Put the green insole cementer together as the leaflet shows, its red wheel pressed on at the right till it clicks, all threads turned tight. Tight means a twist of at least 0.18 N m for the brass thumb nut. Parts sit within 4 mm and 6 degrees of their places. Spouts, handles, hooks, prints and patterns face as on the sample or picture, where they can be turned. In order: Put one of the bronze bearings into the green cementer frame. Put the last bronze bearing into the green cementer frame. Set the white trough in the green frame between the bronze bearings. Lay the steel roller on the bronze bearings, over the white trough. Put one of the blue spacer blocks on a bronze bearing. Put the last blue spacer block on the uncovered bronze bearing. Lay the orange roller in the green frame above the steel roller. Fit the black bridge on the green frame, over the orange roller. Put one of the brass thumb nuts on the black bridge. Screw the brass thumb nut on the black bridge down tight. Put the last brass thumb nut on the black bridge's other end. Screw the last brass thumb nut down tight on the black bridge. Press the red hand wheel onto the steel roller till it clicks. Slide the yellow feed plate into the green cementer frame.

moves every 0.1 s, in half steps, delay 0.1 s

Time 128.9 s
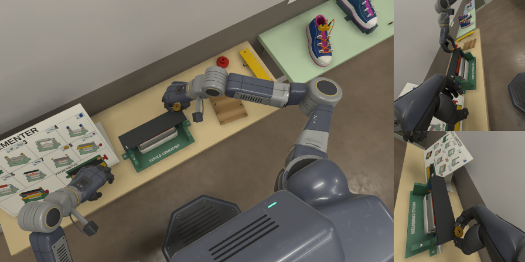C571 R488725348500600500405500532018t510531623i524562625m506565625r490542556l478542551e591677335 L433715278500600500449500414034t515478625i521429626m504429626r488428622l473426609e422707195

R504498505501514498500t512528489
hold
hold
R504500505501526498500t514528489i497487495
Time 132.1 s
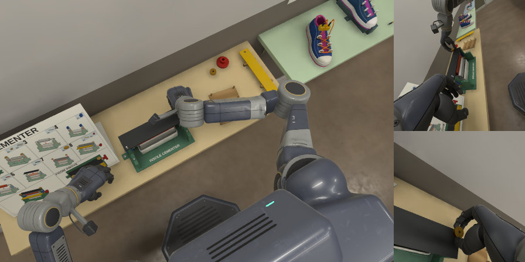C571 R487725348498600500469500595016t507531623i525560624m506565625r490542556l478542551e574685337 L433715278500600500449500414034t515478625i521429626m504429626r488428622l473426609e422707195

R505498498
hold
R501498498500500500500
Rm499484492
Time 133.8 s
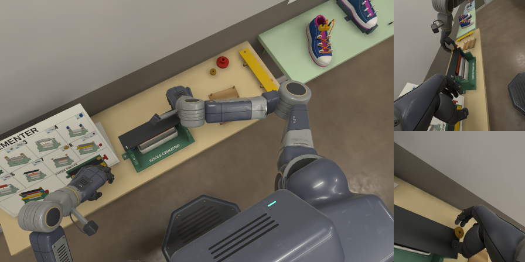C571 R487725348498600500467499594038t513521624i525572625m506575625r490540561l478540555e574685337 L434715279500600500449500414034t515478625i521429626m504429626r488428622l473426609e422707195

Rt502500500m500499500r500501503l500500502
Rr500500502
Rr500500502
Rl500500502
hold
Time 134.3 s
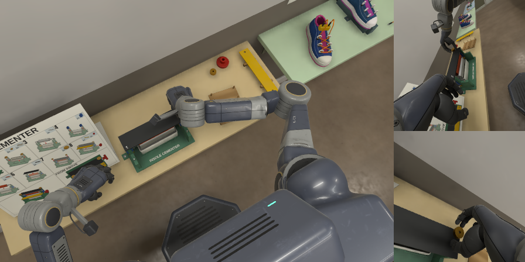C571 R487725348498600500467499594037t515521624i524572625m506573625r490540566l478540558e574685337 L434715279500600500449500414034t515478625i521429626m504429626r488428622l473426609e422707195

R504486500499506497500 L487502502
R509462505500510496500l501499501 L467506507
R518454521502502497500 L443510512
R532464541501492498500e540476502 L423512519
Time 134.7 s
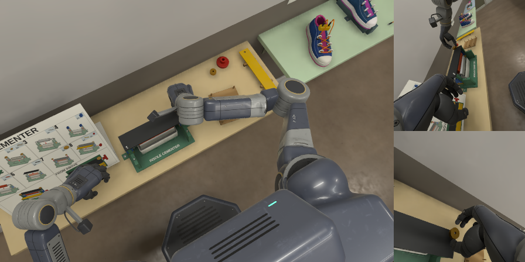C571 R488718350500600500470500595037t515521624i524572625m506573625r490540566l479539559e573682338 L426716280500600500449500414034t515478625i521429626m504429626r488428622l473426609e420706196

R545490559500486500500e562486491 L426512518
R553522570500484500500e573502479 L447510514
R557540575500484500500e570512473 L471504507
R557544575500482500500e562512470 L490500501
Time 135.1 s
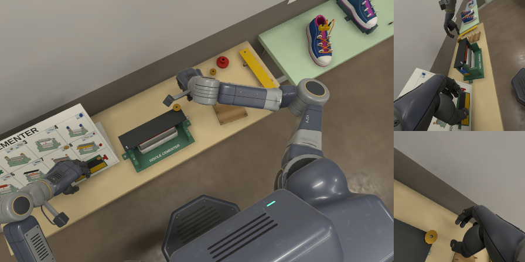C571 R499722365501600500459500591037t515521624i524572625m506573625r490540566l479539560e588681334 L413718284500600500449500414034t515478625i521429626m504429626r488428622l473426609e416703198

R557544575500482500500e552510472
R555544574500484500500e540506477
R555544574500484500500e529506482
R555544574500482500500e519504486
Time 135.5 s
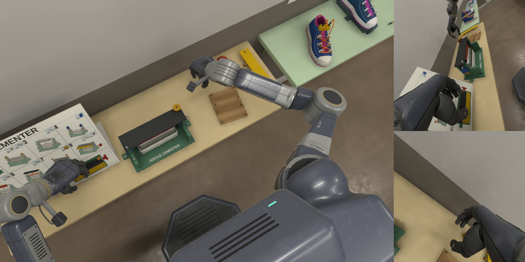C571 R511732383501600499448501585037t515521624i524572625m506573625r490540566l479539560e597683329 L413718284500600500449500414034t515478625i521429626m504429626r488428622l473426609e416703198

R555544574501482498500e511502492
R555544574503482499500e501504498
R553544570502484501500e493508501
R547548563500486500500
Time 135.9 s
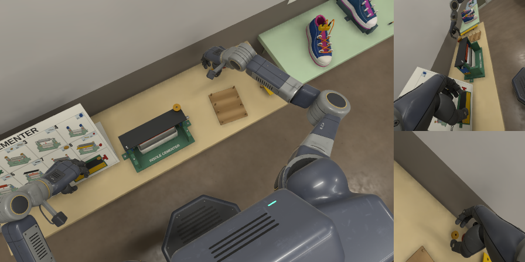C571 R523742399501600499437501578037t515521624i524572625m506573625r490540566l479539560e598684328 L413718284500600500449500414034t515478625i521429626m504429626r488428622l473426609e416703198

R534548542501488498500
R515542518
R505528503
hold
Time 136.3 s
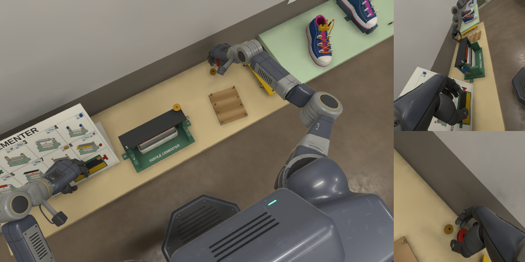C571 R528751406502600499433502574037t515521624i524572625m506573625r490540566l479539560e595687328 L413718284500600500449500414034t515478625i521429626m504429626r488428622l473426609e416703198

hold
R501498498
hold
hold
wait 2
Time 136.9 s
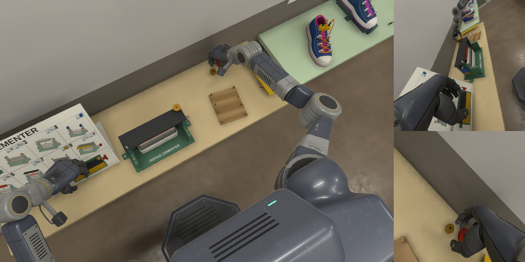C571 R528752406502600500433501574037t515521624i524572625m506573625r490540566l479539560e595687328 L413718284500600500449500414034t515478625i521429626m504429626r488428622l473426609e416703198

hold
hold
R499496497
hold
R501498498
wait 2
R494506499502498501500
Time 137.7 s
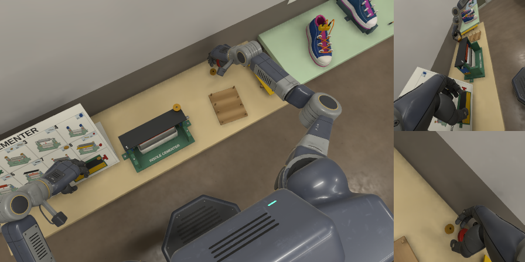C571 R528751405502600500433501574037t515521624i524572625m506573625r490540566l479539560e595687328 L413718284500600500449500414034t515478625i521429626m504429626r488428622l473426609e416703198

R486514501501496503500
R483522502501494503500
R488528500499496502500
R494528499
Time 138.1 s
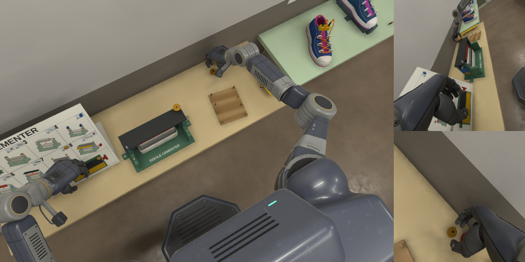C571 R524756406500600500430500572037t515521624i524572625m506573625r490540566l479539560e591690329 L413718284500600500449500414034t515478625i521429626m504429626r488428622l473426609e416703198

R501522498
R502514497
R501506498
hold
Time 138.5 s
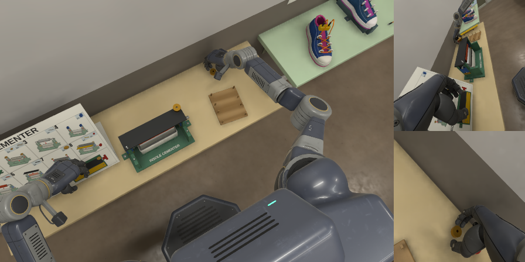C571 R524760406500600500430500572037t515521624i524572625m506573625r490540566l479539560e590692328 L413718284500600500449500414034t515478625i521429626m504429626r488428622l473426609e416703198

R501498498
Rt500504500i500495500m500496500
hold
Rt500504500i500495500m500496500
Rt500504500i500495500m500496500
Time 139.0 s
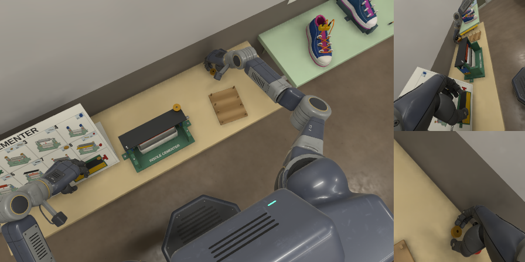C571 R524760406500600500430500572029t515524624i524568625m506569625r490540566l479539560e590692328 L413718284500600500449500414034t515478625i521429626m504429626r488428622l473426609e416703198

Ri500495500m500496500
Rt500503500i500495500m500496500
Rt500499500i499500500m500496500
Rm500496500
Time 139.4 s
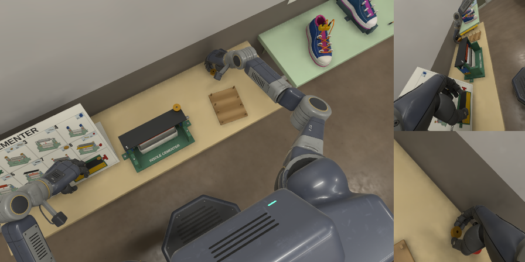C571 R524760406500600500430500572023t515526624i524564626m506565625r490540566l479539560e590692328 L413718284500600500449500414034t515478625i521429626m504429626r488428622l473426609e416703198

Rm500496500
Rm500498500
Rt500505499i500497499r500500499l500500499
Rt500506499m500500499r500500497l500500498
